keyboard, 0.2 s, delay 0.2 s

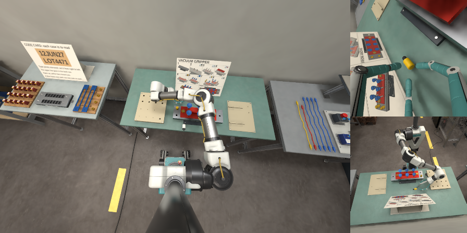R 74 906 527, 73 68 10, -67 73 -9, 38, tips 0 -25 199, 22 13 199, -22 13 200. Base. Camera 953, 0 93 36, 100 0 0

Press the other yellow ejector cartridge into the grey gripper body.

> d11 f11 w1
